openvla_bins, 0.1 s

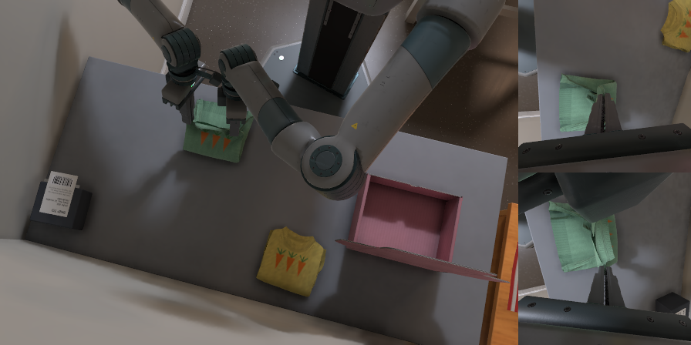R -193 -149 1185, -8 49 87, -46 75 -47, 4. L -67 -115 1179, -8 48 87, 3 87 -48, 3. Base. Camera 1245, 0 -18 -98

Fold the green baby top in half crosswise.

128 128 128 128 128 128 12 128 127 128 128 128 128 0 128 128 128
